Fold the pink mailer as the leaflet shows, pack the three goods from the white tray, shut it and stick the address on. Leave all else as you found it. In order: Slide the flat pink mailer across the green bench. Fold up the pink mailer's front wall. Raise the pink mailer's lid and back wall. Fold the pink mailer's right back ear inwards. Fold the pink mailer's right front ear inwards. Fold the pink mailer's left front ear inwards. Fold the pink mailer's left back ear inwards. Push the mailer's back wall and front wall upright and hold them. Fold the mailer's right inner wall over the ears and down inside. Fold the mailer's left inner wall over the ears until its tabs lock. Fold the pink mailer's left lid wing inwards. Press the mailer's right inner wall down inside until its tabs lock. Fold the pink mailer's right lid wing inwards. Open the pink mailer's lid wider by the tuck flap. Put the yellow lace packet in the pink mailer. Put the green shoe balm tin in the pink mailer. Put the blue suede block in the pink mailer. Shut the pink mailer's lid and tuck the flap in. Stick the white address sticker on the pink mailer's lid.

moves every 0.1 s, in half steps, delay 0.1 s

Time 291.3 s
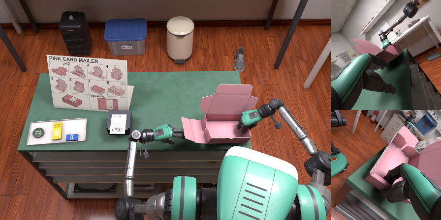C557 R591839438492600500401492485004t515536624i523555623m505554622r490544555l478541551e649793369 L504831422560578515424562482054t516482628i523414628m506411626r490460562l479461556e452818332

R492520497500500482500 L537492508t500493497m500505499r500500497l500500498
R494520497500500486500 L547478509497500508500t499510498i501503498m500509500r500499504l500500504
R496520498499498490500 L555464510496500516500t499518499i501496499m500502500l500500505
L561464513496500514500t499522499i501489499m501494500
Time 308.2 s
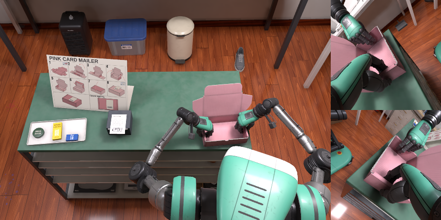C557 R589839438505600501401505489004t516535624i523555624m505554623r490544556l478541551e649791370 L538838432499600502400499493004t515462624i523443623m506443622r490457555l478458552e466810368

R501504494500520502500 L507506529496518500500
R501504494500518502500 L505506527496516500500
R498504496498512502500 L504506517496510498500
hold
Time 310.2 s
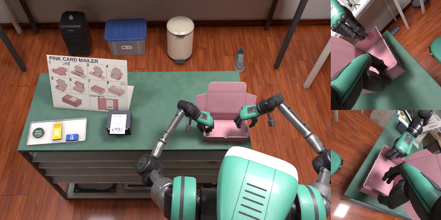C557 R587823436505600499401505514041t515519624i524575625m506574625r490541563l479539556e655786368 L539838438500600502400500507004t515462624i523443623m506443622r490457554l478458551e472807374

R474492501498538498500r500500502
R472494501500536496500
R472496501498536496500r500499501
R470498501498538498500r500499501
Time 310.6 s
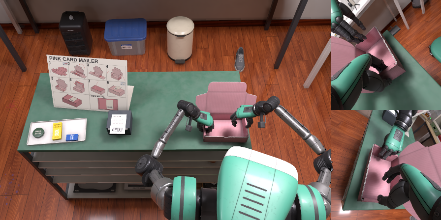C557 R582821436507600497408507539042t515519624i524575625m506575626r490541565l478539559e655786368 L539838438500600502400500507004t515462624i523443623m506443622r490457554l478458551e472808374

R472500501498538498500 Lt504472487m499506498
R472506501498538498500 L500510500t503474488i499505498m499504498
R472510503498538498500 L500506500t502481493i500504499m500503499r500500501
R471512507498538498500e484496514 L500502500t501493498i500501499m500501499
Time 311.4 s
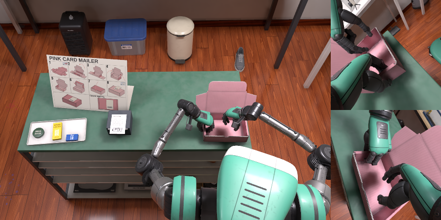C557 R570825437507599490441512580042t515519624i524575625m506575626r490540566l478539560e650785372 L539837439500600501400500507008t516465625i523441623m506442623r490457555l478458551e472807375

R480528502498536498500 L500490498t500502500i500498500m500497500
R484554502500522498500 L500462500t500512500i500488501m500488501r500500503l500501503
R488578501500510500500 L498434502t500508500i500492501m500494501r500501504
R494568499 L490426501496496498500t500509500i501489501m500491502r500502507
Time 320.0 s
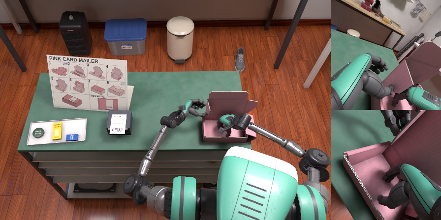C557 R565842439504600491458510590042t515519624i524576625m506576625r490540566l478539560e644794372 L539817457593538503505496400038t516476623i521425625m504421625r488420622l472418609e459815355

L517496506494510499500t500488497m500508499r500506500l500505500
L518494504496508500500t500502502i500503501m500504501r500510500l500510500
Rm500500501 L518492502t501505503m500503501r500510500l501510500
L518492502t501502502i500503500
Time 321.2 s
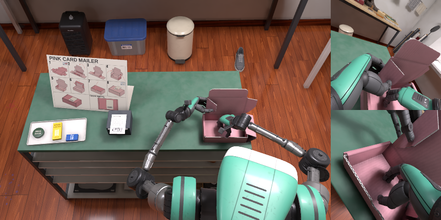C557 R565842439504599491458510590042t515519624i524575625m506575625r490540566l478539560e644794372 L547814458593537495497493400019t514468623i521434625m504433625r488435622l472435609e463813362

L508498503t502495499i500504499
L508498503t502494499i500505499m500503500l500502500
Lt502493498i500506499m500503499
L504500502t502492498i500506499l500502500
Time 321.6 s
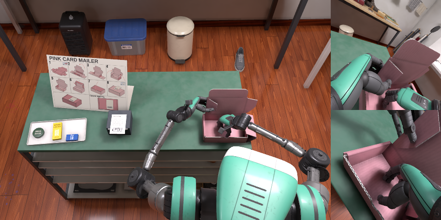C557 R565842439504599491458510590042t515519624i524575625m506575625r490540566l478539560e644794372 L548813458593537496498493400014t515465623i521436625m504436625r488436621l472437609e464813362

Lt502491498i500506499m500503500l500502500
Lt501491498m500503500r500501500
Lt501491497i500506498m500504499l501502500
L500500502t501491497i500508498m500504499l501503500
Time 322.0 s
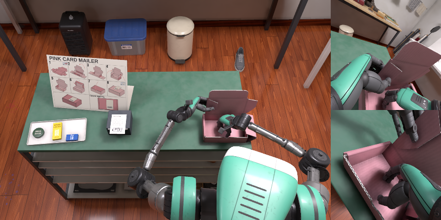C557 R565842439504599491458510590042t515519624i524575625m506575625r490540566l478539560e644794372 L548813458593537496498493400006t515460622i521440625m504438625r488437621l472439609e464814362

Ri501501500 L498500500t501491497i500508498m500505499r500501500l501504500
L496500500t501490496l500502499
L496500500t501490496r500501500l500502499
L494500499t500496498i500502499m500501499l500501500
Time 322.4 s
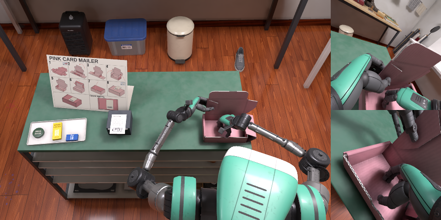C557 R565842439504599491458510590042t515519624i524575625m506575625r490540566l478539560e644794372 L548813458593537496498493400003t515459622i521442625m504440625r488438621l472440609e463814362

L492500499t500499500i500500499m500500499l500500501
Ri500500501 L490500499t500501500i500499500m500499500r500498500l500499500
L488500501t500499500r500499500l500501500
Rm499500501 L486502502t500499499r500498500l500500499
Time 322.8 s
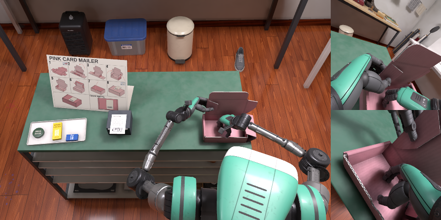C557 R565842439504599491458510590042t515519624i524575625m507575625r490540566l478539560e644794372 L547813457593537496498493400008t515462623i521439625m504438625r488437621l472438610e463813361

L485502504t500499499i500500499m500500499
L487502505t500506500i500494500m500494499r500493500l500493500
L487500505t501504501i500497500m500497500r500499500l500494500
L472498503502496500500t501511501i500492500m501492500r500494500l500491500
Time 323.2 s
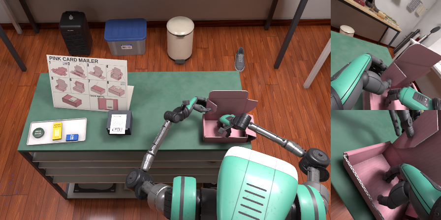C557 R565842439504599491458510590042t515519624i524575625m506575625r490540566l478539560e644794372 L544813457593537496498493400016t515466623i521435625m504435624r488433621l472436609e462813361

L449494502504492500500i500498500m500498500r500498500l500496500
Rm500500501 L429490502504488500500t500514500i500493500m500493500r500492500l500492500
L422488499504486500500t500512500i500491500m500491500r500490500l500490500
L416488494506484501500t500508501r500492500l500491500
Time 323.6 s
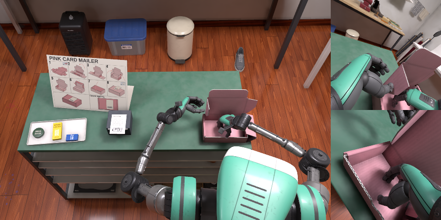C557 R565842439504599491458510590042t515519624i524575625m506575625r490540566l478539560e644794372 L533811458593538503504496400034t515478624i521429625m504429625r488428621l472427609e457812357

L415488490508484501500i500495500
L441492491504488500500l500498500
L474496497
L498500504500500500500
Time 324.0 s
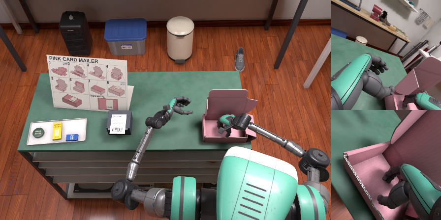C557 R565842439504599491458510590042t515519624i524575625m506575625r490540566l478539560e644794372 L519809456592538513514500401046t515484625i521423625m504422625r488422621l472420609e448809348

hold
hold
R506508497t500497501i501503501m500502501e497490506 L501500492507512505500
R506486499t500500501i501501501m500500501 L500498484513526510500
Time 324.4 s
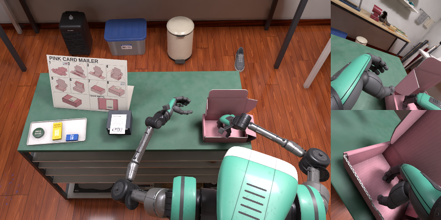C557 R565842439504599491458510590042t515519624i524575625m506575625r490540566l478539560e644794372 L519809456592538512513500401046t515484625i521423625m504422625r488422621l473420609e448809348

R508448499494496495500 L498498480517532514500
R506410499496492498500t500499500i499501500m500502500 L501496478519532514500
R511394495498490500500t500492499i499507499m500508499 L501496474519532512500
R517402494500488502500t500490499i499509499m500510499 L501496474519534512500
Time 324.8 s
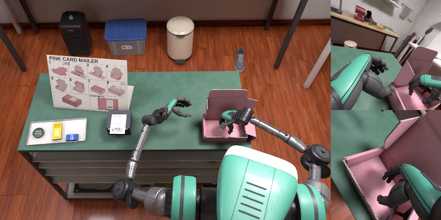C557 R567830438506599488455514588045t515517625i524577626m506577626r490540566l478539560e645789374 L519809451589546498491513401046t515484625i521423625m504422625r488421621l473420609e449809349

R527428495507482507500 L499496476519534512500
R531454495513474512500 L501496478519534514500
R537472494516470516500 L502498478519532514500
R539476492516470518500 L503496476519532514500
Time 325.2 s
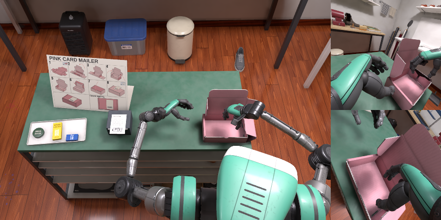C557 R572816437502600495443506582063t515508624i524585625m506586625r490540566l478539560e651784372 L518808446582555485467524409046t515484625i521423625m504422625r488421621l473420609e451810351

R543480491514470518500e556500454 L501496474517532512500
R543480491514470516500 L501494476517534512500
R545480493516470516500 L503496476517534512500
R545484493516470518500 L504496478519532514500
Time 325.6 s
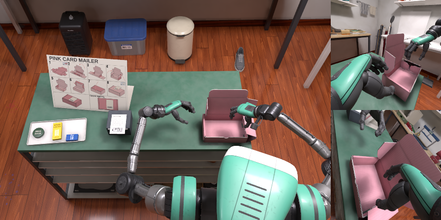C557 R580812436491599505427490567063t515508624i523585625m506586625r490540566l478539560e662785363 L518808440572564475445531422046t515484625i521423625m504422625r488421621l473420609e452808355

R547488493516470518500 L508498479519532514500
R547494495514470518500 L510496479519532514500t500498500i500502501m500502501r500502500l500502500
R551500498512470519500 L515498478514524516500t500496499i500501500m500500501r500503500
R557508498508472521500 L521498476510512519500t500488498i500505499m500502500l500502500
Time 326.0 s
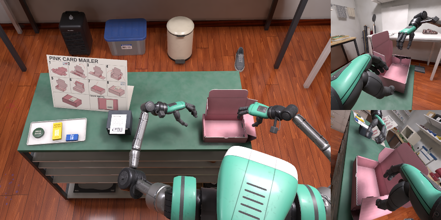C557 R589809435477596513417473549063t515508624i523585625m506586625r490540566l478539560e669786354 L520807436559574469427534441045t515483625i521423626m504423625r488422621l473421609e454806360

R559516499507472523500 L531500475505496525500t500498500i500502500
R559520499507470523500 L539500474503482528500t499502501m500502500
R558522501507470523500 L547500477503476530500i500499501
R556522502507470523500 L553502480503474528500t500503500i500499500
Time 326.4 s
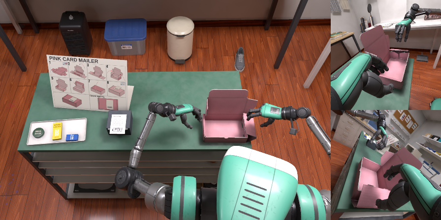C557 R600812435459591512414458530063t515508624i523585625m506586625r490540566l478539560e670791348 L526808431546585474425522438040t515480625i521426626m504424625r488424621l473422609e452804360

R556524502507470523500 L554502482501474528500
R554522502507472523500e480514520 L554502484501474530500
R536514500504482515500 L552504488501476530500
L553506496503476530500
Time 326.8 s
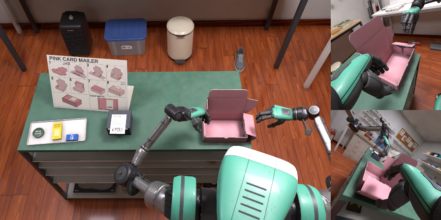C557 R611817435443582507419443511063t515508624i523585625m506586625r490540566l478539560e667796350 L536809428531593482434507426041t515481624i521425625m504425625r488424621l473422609e451801362

L559514511502480532500
R498500500 L568520526504486535500
L570530540504490539500
L565538546506492537500
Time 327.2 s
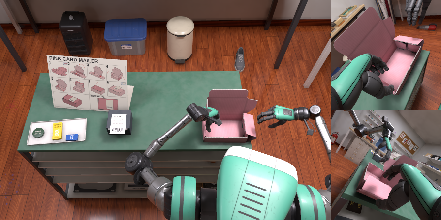C557 R611817435443582506419443510063t515508624i523585625m506586625r490540566l478539560e666796351 L548813431510598486443494418042t515481624i521425625m504425625r488424621l473422609e462800374

L550560540505494529500
L533582526504496517500e539510512
L515600512501498506500
L504602504
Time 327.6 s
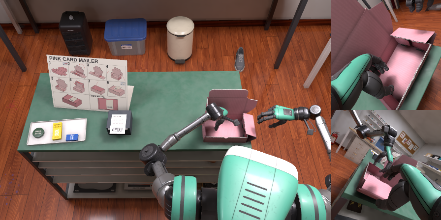C557 R611817435443582506419443510063t515508624i523585625m506586625r490540566l478539560e666796351 L557826438493599488449486415042t515481624i521425625m504425625r488424621l473422609e476799382

L498580500
L498546498
L498526498
L500522498
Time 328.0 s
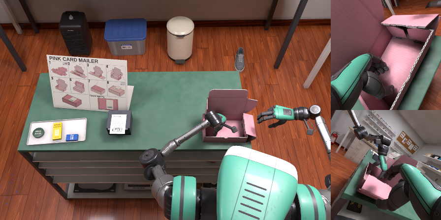C557 R611817435443582506419443510063t515508624i523585625m506586625r490540566l478539560e666796351 L557840438493599488449486415042t515481624i521425625m504425625r488424621l473422609e476804379

L498522500
L498526498
L498528498
L496526496i500497501
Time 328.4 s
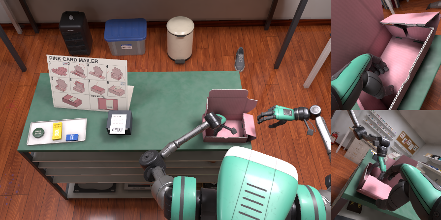C557 R611817434443582506419443510063t515508624i523585625m506586625r490540566l478539560e666796351 L557841439495599490449489415039t515481624i521427624m504427625r488424621l473422609e476805378

Lm500497501
Li500495502
Lm500496501
R494512503 Li500494502
R483534504 Li501493502m500496501
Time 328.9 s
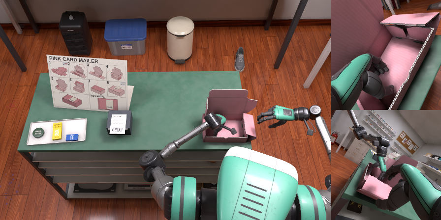C557 R611817434443582506419443510063t515508624i523585625m506586625r490540566l478539560e666796351 L557841439495599491449490415039t515481624i521428625m504426625r488424621l473422609e476805378

R469548505t500504500i500499500m500499500
R455546505500502500500t500509500i500496500m500497500r500500499l501500499 Li501492501
R447534504t500505500i500495500m500495500r500501500l501500500 Li501492501m500497501
R447524504t500504500i500498500m500498500 Li501491501
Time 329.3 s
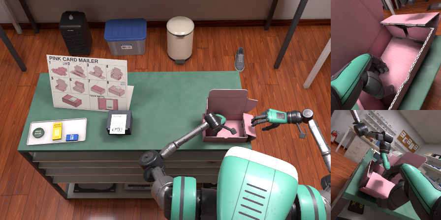C557 R604825435443582507419443510056t515513624i523583625m506584625r490540566l479539559e664799351 L557841439495599491449490415040t515481624i521428625m504425625r488424621l473422609e476805378

R457516505t500511499i500494500m500494499r500500498l500500499
R467510504500500498500t500501500i500497500m500496500r499500500l500499500 Li501490502
R475508503500500496500t500505500i500497500m500497500
R477508503499500494500r500500499l500500499
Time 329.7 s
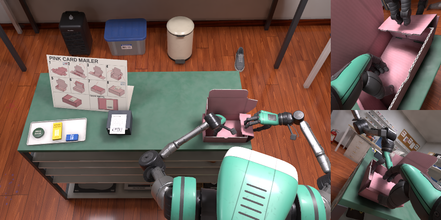C557 R596828435444582507418443510045t515519624i523578625m506579625r490540565l479539559e661802352 L557841439495599491449490415040t515481624i521427625m504425625r488424621l473422609e476805378

R477510505497500488500t500507500i500496500m500497500r500500497l500501498 Li501489501
R475512505497500475500t500508499i500495499m500495499e500478518
R477512505496500467500t500508499i500494499m500494499r500501497l500500498e503470523 Li501488501
R485508504496500465500t500496500i501500500m500499500r500500502l500500502
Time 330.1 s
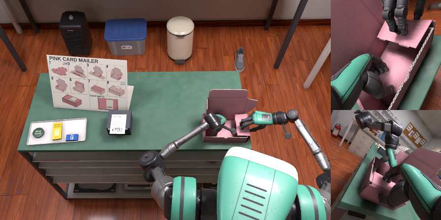C557 R591830435454589505412454511036t515524624i523574625m506575625r490540563l478540557e660801354 L557841439495599491449490415041t515481624i521427625m504424625r488424621l473422609e476805378

R490508503496500465500t500492501i500502501r500500502l500499502
R492504503498500468500t500491501m500502501r500499503 Li501487501
R493506505497500470500t500502500i500499500m500499500r500500502
R499506506497500473500t500510499i500496500m500497500r500501500l501500499
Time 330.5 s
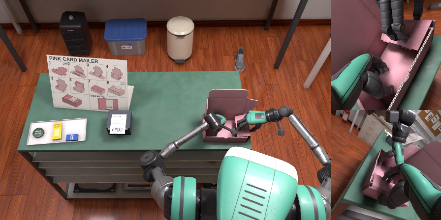C557 R590832435476597503404476512044t515517624i524575625m506575625r490540565l478539559e660795359 L557841439495599491449490415041t515481624i521427625m504424625r488424621l473422609e476806378

R502508504497500477500r500501498l501501498
R504510504497500477500 Li501487501m499500501
R503514506497498475500r500500498
R503518508495496473500 Li501486502m499500502
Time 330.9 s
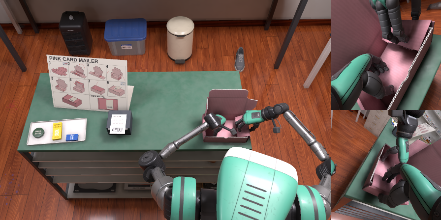C557 R590832435492600502401492512037t515523624i524573626m507577625r490541564l479540557e659792363 L557841438495599491449490415041t515481624i521426625m504423625r488424621l473422609e476806378

R503522510495494471500 L498526500493500505500
R503528510495492469500l500500499 Lm499501501
R503522512497492470500
R501516512497492470500t500503500i499496499m500495499r500500499 Li502485500
